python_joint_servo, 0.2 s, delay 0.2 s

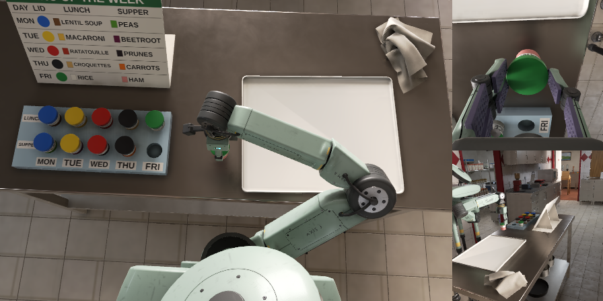R joints 65 112 -62 129 -55 96 -18, 529 46 120, -1 0 -100, -100 0 1, 52. Torso joints 619. Base. Camera 236 6 1129, 27 2 -96, 6 -100 -1
arm.servo_j([1.135, 1.963, -1.076, 2.257, -0.951, 1.673, -0.322])
arm.gripper.move(0.052)
torso.move(0.619)
base.move(0.000, 0.000, 0.000)

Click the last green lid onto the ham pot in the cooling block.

arm.servo_j([0.796, 1.960, -1.130, 2.173, -0.999, 1.679, -0.103])
arm.gripper.move(0.040)
